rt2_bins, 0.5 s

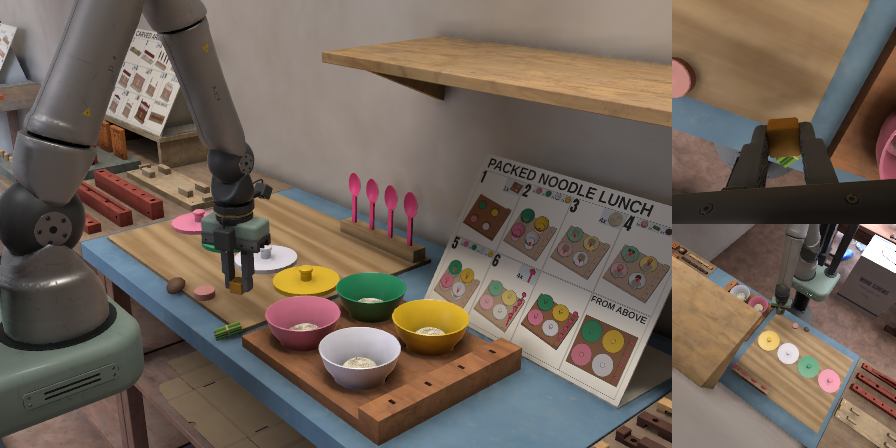R 364 35 80, 0 1 -100, 45 -89 0, 25. Base. Camera -238 -1023 650, 57 74 -36, 79 -62 -2

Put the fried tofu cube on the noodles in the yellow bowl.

0 180 48 148 127 128 92 207 128 128 128
